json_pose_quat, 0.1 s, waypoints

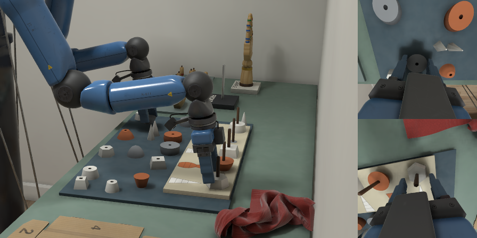R 602 -211 812, 18 0 -98, 0 -100 0, 61. L 330 187 810, 17 -3 -98, -18 -98 0, 52. Base. Camera 789 -1463 1382, -20 93 -32, 98 22 1
{"right": {"position": [0.602, -0.211, 0.812], "rotation": [0.001, -0.996, 0.001, -0.088], "gripper": 0.061}, "left": {"position": [0.330, 0.187, 0.810], "rotation": [0.007, 0.992, -0.089, 0.088], "gripper": 0.052}, "base": [0.000, 0.000, 0.000]}

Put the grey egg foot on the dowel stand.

{"right": {"position": [0.537, -0.195, 0.822], "rotation": [-0.002, -0.996, 0.003, -0.085], "gripper": 0.055}, "left": {"position": [0.374, 0.176, 0.840], "rotation": [0.006, 0.992, -0.084, 0.090], "gripper": 0.047}, "base": [0.000, 0.000, -0.001]}
